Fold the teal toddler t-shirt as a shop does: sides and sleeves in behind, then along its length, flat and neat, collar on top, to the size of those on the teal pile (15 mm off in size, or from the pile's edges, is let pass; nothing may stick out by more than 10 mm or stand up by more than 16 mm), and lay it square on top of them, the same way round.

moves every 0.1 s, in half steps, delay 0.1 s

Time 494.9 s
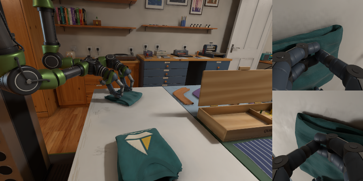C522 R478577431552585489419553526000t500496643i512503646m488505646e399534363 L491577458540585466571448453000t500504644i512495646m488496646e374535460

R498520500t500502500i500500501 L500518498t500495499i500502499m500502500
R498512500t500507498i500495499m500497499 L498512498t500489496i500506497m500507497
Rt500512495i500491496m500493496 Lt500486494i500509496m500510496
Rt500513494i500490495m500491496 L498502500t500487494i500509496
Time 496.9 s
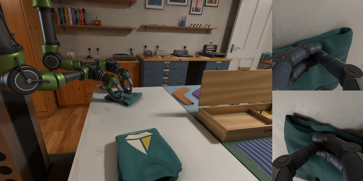C522 R478583432552585490419553526000t500499644i512501645m488502644e399534364 L491583458541585466571447453000t500500644i512497645m488498645e374535460

hold
R502516498 L500516498m500509496
R502518498m500495498 L500516496i500506497
hold
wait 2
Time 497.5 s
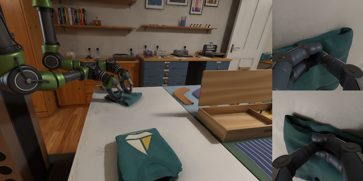C522 R477583432553585490419553526000t500499644i512500645m488501644e399534364 L491583458541585466570447453000t500501644i512498644m488499645e374535460

hold
R502500498 L500500498
R502482498 L500482498
R504464498 L502464498
R502450498 L500450496
R500444498m500492496 L498444496
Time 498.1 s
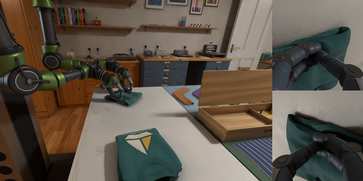C522 R478581432552585490419552526000t500500644i512502646m488504645e399534364 L491581458540585466571447453000t500500644i512496645m488498646e374535460

R496446498500502500500t500511494 L496446498
R498460498502506502500t500506496i500494496m500495497 L498462498502498502500t500494497i500505498m500506497
R502474496504512504500t500498500i500500499m500499500 L500478500504498504500t500502500i500500499m500500499
R506484494506516506500t500488502i500508500m500507501 L498490500504498506500t500512502i500493501m500491500
